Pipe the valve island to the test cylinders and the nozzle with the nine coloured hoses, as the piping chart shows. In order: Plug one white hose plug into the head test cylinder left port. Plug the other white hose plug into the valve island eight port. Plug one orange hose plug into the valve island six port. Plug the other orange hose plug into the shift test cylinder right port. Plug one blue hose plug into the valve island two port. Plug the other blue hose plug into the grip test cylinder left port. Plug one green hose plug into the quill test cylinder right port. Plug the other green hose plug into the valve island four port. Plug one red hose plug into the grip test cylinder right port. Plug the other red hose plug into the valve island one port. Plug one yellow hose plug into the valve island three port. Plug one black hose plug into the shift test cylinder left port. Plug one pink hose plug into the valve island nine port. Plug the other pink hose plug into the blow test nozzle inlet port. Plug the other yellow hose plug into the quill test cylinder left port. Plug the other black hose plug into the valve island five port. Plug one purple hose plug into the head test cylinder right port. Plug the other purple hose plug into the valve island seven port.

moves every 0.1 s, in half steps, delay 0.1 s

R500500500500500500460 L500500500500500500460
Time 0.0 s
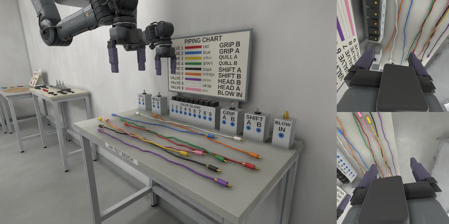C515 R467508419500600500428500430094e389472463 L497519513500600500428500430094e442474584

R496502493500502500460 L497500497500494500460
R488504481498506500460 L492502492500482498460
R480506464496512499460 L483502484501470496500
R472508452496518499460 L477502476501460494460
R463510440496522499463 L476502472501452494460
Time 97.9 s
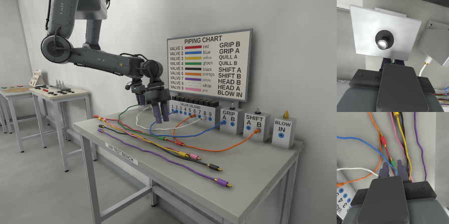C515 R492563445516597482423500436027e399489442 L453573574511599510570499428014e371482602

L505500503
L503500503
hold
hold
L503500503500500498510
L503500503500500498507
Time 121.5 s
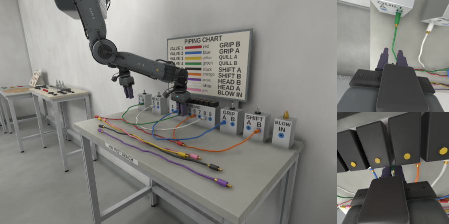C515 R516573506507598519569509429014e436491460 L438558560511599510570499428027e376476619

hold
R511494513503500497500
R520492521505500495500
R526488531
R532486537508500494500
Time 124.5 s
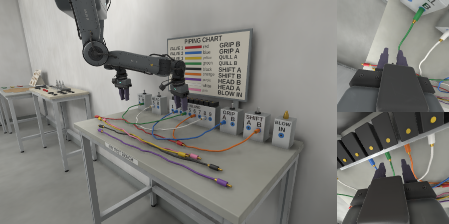C515 R515563499513598517550508414054e426492458 L429561557501599513591505458027e376478615

R493508418497548497500 L454516485502446509500
R493510418497548497500 L454516485504446509500
R491510416496548499500 L452514485504448511500
R493510416496548499500 L454512485502448509500
R491510418497548497500 L452512485502448509500
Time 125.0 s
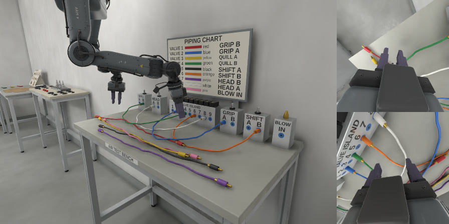C515 R513565476519598505506504400070e417492451 L416565553484598511599515508027e367480603

R491508418497548497500 L453510483502448509500
R491508416494550499500 L455508481502448509500
R491508418494550499500 L455508483504448509500e450480435
R488508419496548499500 L455508481504448509500e451474429
R487506425496544499500 L455506483502450509500e453468415
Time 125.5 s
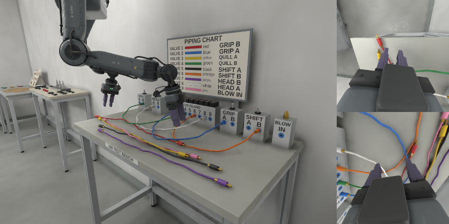C515 R510567453520598492459501409070e412492447 L403568548472596502580522555027e352476585

R487504433496538499500 L457504483502452509500
R491504451498528500500 L464502487502462507500
R495502470498518500500 L477502492501476504500
R499500487498508500500 L490502498501488502500
hold
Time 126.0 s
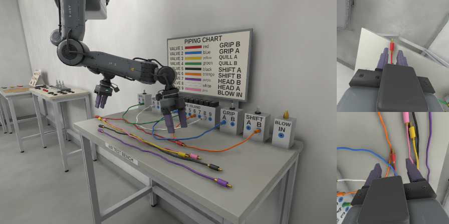C515 R508569438517597484433500426070e411492447 L393569544467594491551526582027e342468563

L500500500
hold
hold
hold
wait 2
R507500489503502503460
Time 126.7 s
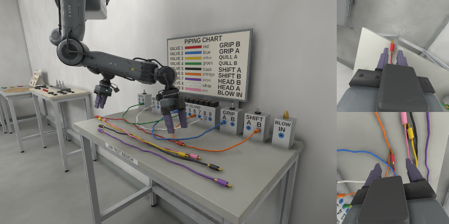C515 R508569437517597484432500427070e411492446 L392569544466594491550526583027e342467563

R511500478507504506460 L500502498502498499500
R515500473509504506460 L501506496505498497500
R515500471508504508500 L499508498505498497500
R515500471508504508500 L499508498507498496500
R515500471508504508471 L499508496509496496500
